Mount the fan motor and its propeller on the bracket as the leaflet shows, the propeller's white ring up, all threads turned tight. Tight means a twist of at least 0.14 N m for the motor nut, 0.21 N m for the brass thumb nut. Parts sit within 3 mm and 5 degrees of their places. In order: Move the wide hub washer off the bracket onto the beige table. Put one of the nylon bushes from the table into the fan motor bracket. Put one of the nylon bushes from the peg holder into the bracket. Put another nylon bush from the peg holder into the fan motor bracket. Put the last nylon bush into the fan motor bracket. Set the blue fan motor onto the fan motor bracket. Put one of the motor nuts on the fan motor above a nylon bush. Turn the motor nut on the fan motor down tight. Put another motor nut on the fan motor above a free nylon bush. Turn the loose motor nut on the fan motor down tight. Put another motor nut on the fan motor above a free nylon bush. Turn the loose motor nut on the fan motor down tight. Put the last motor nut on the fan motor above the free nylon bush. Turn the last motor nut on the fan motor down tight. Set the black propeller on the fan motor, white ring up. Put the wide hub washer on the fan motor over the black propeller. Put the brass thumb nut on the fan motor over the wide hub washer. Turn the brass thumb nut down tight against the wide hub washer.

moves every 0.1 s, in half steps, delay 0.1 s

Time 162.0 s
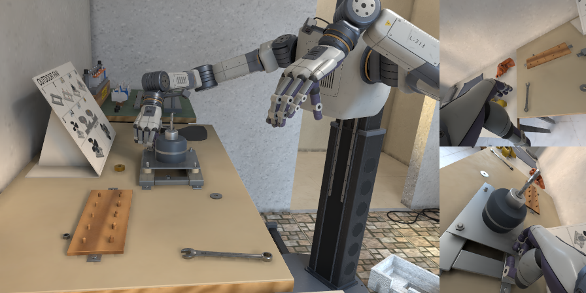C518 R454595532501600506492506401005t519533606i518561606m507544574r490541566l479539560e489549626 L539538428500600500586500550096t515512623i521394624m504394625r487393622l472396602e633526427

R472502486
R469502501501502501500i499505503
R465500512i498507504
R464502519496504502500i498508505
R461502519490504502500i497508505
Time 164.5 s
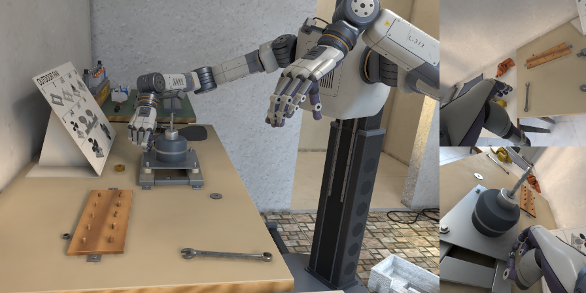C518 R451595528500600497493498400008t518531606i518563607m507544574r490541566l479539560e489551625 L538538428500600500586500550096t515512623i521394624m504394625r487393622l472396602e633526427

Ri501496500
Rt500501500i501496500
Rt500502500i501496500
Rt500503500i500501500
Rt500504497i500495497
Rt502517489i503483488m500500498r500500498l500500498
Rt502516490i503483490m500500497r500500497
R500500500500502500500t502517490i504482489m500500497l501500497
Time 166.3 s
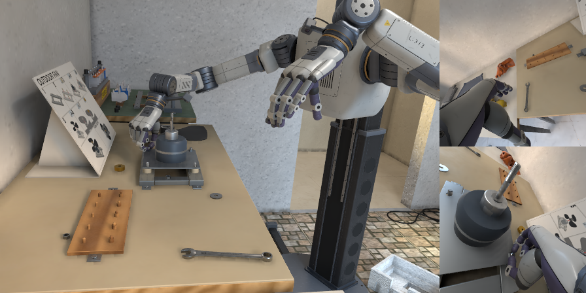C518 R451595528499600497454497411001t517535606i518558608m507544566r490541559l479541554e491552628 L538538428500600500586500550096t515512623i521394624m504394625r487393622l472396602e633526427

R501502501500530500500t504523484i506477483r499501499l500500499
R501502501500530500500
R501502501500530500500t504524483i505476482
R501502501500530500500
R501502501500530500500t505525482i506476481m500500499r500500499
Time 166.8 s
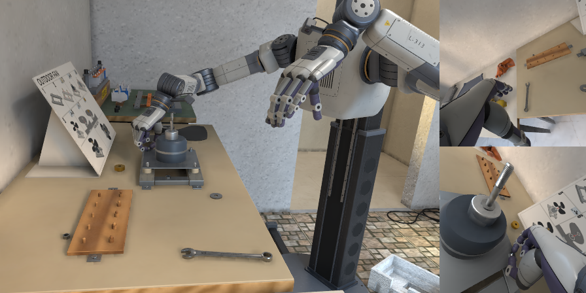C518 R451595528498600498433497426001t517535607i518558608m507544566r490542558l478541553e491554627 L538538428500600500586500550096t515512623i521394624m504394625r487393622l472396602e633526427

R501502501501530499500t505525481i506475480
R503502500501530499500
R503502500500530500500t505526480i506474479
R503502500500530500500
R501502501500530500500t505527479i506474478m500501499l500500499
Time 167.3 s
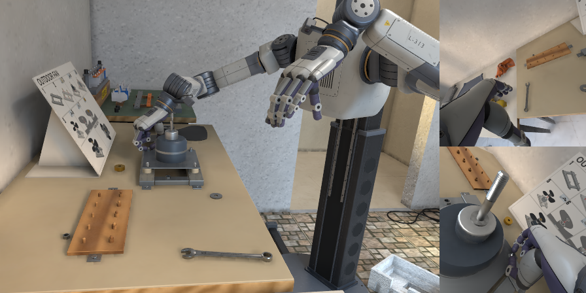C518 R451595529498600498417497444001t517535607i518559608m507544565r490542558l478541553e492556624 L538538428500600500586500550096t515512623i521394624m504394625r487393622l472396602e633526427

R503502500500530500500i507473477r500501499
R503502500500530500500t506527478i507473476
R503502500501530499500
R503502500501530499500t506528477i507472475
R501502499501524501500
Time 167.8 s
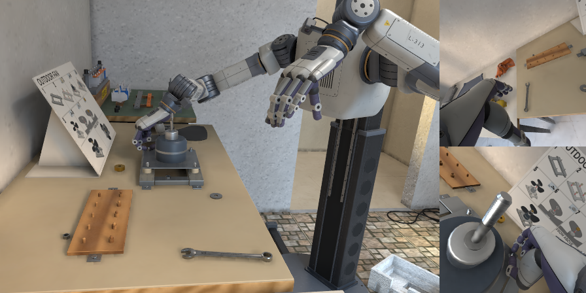C518 R451595529498600498405497469001t516536606i518559608m507545564r490543557l478541552e492559618 L538538428500600500586500550096t515512623i521394624m504394625r487393622l472396602e633526427

R500500500500500500500t506529476i507471474
hold
Rt507529475i508470473m500500499r500500499l501501499
hold
hold
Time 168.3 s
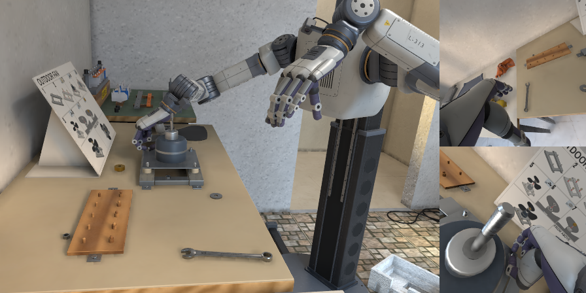C518 R451595529498600499404497471001t516536606i518559608m507545563r490543556l478542551e492560618 L538538428500600500586500550096t515512623i521394624m504394625r487393622l472396602e633526427

R500500500500502500500
R500500500500512500500
R500500500500522500500
R500500500500528500500
R501500499500530500500
R501500499500530500500
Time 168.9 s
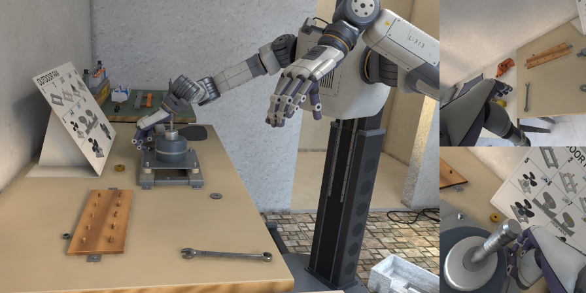C518 R451595529497600499401497484001t516536606i518559609m507545563r490543556l478542551e493561614 L538538428500600500586500550096t515512623i521394624m504394625r487393622l472396602e633526427

R501500499500530500500
R500500500500528500500
R500500500500528500500
R500500500500520500500t508529474i508469471
hold
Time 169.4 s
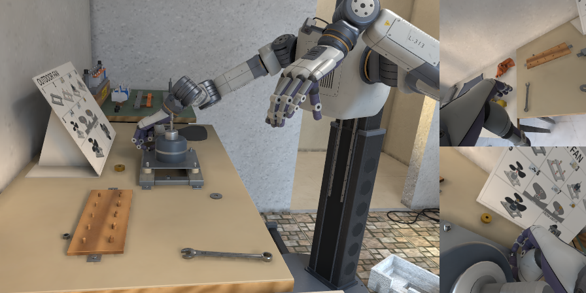C518 R452595529497600499400497505001t515536607i518560609m507545563r490543556l478542551e493563609 L538538428500600500586500550096t515512623i521394624m504394625r487393622l472396602e633526427

hold
R500500500500510500500
R500500500500518500500
R500500497500524500500
R500500497500524500500e499498475
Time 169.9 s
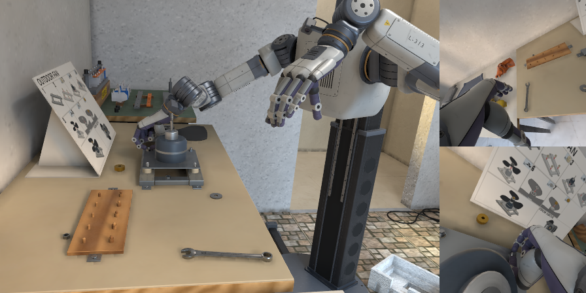C518 R452595529497600500401497516001t515536607i518560608m507545563r490543556l478542551e494564605 L538538428500600500586500550096t515512623i521394624m504394625r487393622l472396602e633526427

R500500497500516500500
hold
hold
Rt508524482i506474481
Rt503509495i502490495
Rt500499500i500501500
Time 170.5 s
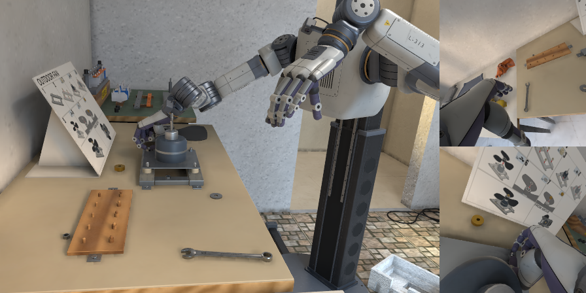C518 R452595529497600500403497525001t515536607i518560608m507545563r490543556l478542551e493563603 L538538428500600500586500550096t515512623i521394624m504394625r487393622l472396602e633527427

Rt500497500i500504500
R501502499t500495500i499506500
Rt501492500i499506500m500499505r500499502l500498504
Rt502495500i499502500m500499506r500498506l500499503
Rm500500506r500499504l501498506
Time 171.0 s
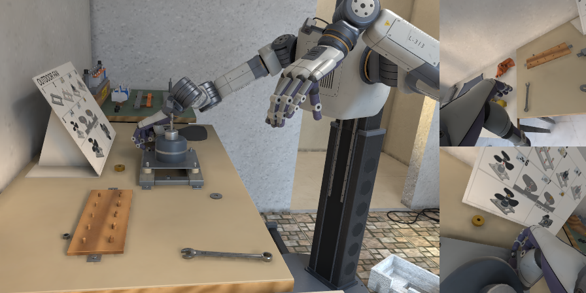C518 R452595528497600500403497525010t515530607i518565608m507544565r490542557l478541553e493563603 L538538428500600500586500550096t515512623i521394624m504394625r487393622l472396602e633527427

R500498500t502500500m499500506r500499503l501499504
R500488500m499500505r500500502l500500503
R499472501m500499504l500500502
R499456510500492500500m500500502r500500502l500500502
R500444521501484499500r500500502
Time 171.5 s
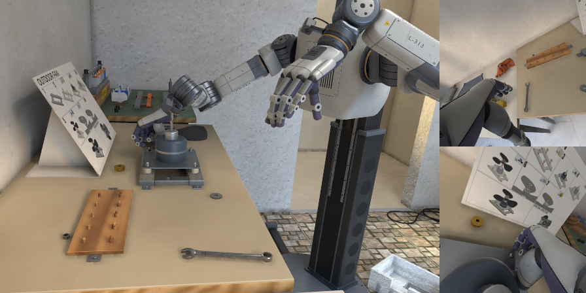C518 R452593529497600500403497525011t517529607i517565608m506544573r490541562l478540557e493563603 L538538428500600500586500550096t515512623i521394624m504394625r487393622l472396602e633527427

R502434534501474499500r500500502
R501424544501466499500r500500502
R502420548501462499500l501500501
R502422548501462499500e488456570
R502422548500462497500r500499501
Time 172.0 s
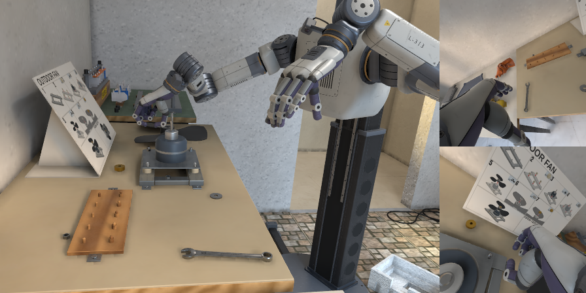C518 R452576537498600500400498503010t517529607i517565608m506544574r490541565l479539559e490556614 L538538428500600500586500550096t515512623i521394624m504394625r487393622l472396602e633527427

R499422548500462497500
R501422547500462497500
R501420550501462499500
R501422547500462500500
R501422547500462500500
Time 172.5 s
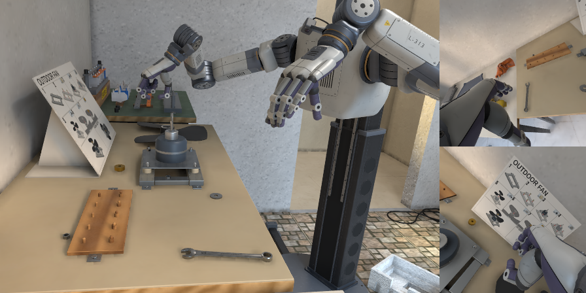C518 R453555550499600500406499467010t517529607i517565608m506544574r490540566l479539560e489543633 L538538428500600500586500550096t515512623i521394624m504394625r487393622l472396602e633526427

R502430542500466497500
R502440537500470497500
R500454527500476497500
R498468520501484499500
R498484511500492500500
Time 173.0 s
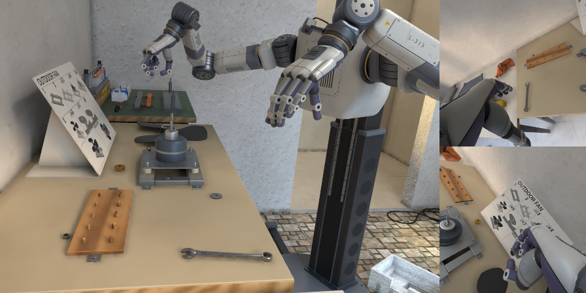C518 R453540559500600500417500444010t517529607i517565608m506544574r490540566l479539560e490537640 L538538428500600500586500550096t515512623i521394624m504394625r487393622l472396602e633526427

R499494504
R501500501500500500500
hold
hold
Lm500501500
Li498500500m500515500r500508501l500501501
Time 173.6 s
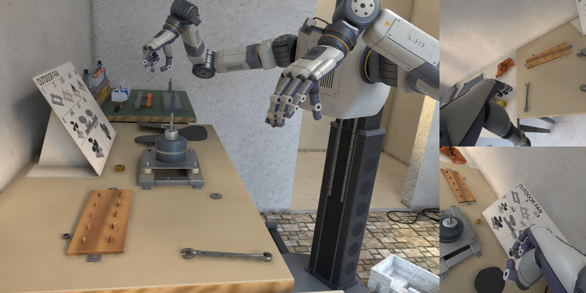C518 R453538560500600500418500442010t517529607i517565608m506544574r490540566l479539560e490537641 L538538428500600500586500550096t515512623i521394624m504394625r487393622l472396602e633526427

Li496500500m500547485r500538496l502520507
Li495500500m501556465r502563471l505552499
Lm502544453r502555450l507563472
Li498500500m502519463r502529451l505543453
Lr501506474l502516460
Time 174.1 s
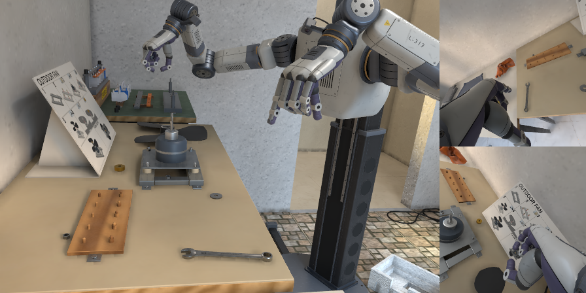C518 R453538560500600500418500442010t517529607i517565608m506544574r490540566l479539560e490537641 L538538428500600500586500550072t515512623i516396624m505454586r489459585l478456591e633526427

Ll500500483
Lm500500498r501500498l501500497
L492506506500502500500t500489501i500511501m500500499r500500496l501499497
L480516517500506500500
L465528530500512500500t500487501i500513501
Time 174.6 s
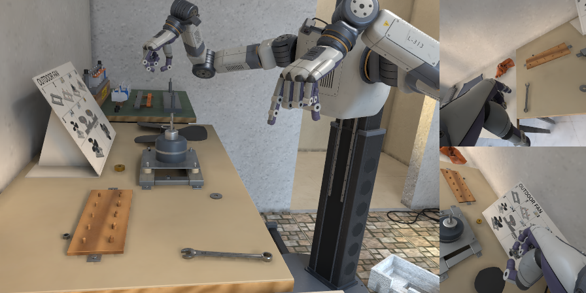C518 R453538560500600500418500442010t517529607i517565608m506544574r490540566l479539560e490537641 L538539428500600500587500550063t515507624i516401625m506456574r490460568l479461562e633526427

L451538542500516500500t500490497i499513490l500500499
L443546551500520500500t500489490i500513485
L437552554500522500500t501487483i501511483
L436552555500522500500t500490485i501509490
L436552555500520500500t501489490i501511496
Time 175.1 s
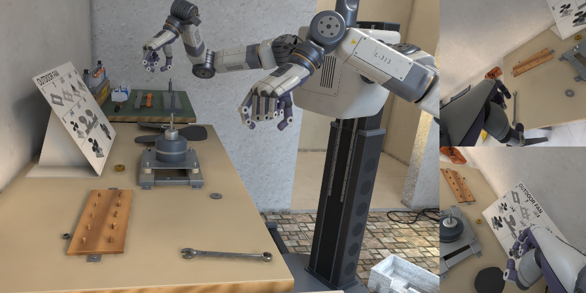C518 R453538560500600500418500442010t517529607i517565608m506544574r490540566l479539560e490537641 L525549440500600500593500536033t516487613i516421609m506456574r490460566l479461560e623532427

L436550555500520500500t501489496i501510499
L436550555500522500500t501490499i501510500
L436550555500522500500t501491500i501505500
L436552555500522500500i501504500
L437550554500520503500t500499500i500501500e446524521
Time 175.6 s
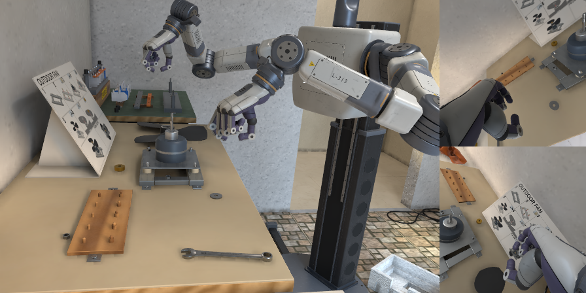C518 R453538560500600500418500442010t517529607i517565608m506544574r490540566l479539560e490537641 L509562454501600500598499518012t517473607i518434608m506456574r490460566l479461560e608539431

L436550555500520503500t500498497i502510496m500500499r500499499l500500498e444520522
L436550555500522500500t500502500i500501500m500500501r500499500l501500500
L436548555500522500500t501494498i501507498m500500499r500500499l500500499
L436550555500522500500t500499501i499496502m500500501r500500501l500500501
L437550554499520501500
